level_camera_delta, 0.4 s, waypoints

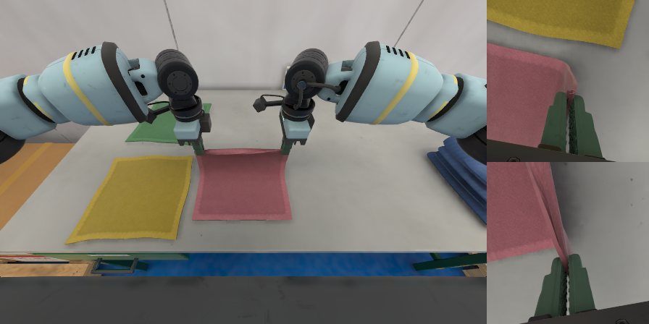R 120 353 322, 0 100 0, 1 0 100, 5. L -125 353 322, 0 100 0, -1 0 100, 5. Base. Head 0 52. Camera 1265, 0 79 62, 100 0 0

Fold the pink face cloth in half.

R500500494501500500495 L500499494501500500498 B500500500
